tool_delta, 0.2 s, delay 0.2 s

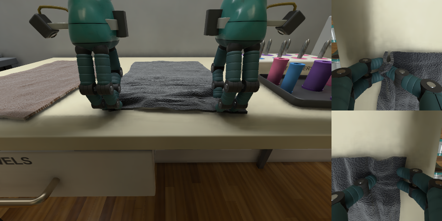R 103 110 236, 1 100 0, 1 0 -100, 31, tips 0 -24 145, 12 23 146, -12 23 146. L -95 112 231, 1 100 -1, 0 1 100, 0, tips 0 6 140, 12 -11 143, -12 -10 143. Base. Head 0 30. Camera 928, 0 50 87, 100 0 0

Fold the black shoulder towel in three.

R500500503500500500469t500528487i500479492m500478492 L501500503500500500506t500505504i500499503m500498503 B500500500 E500500
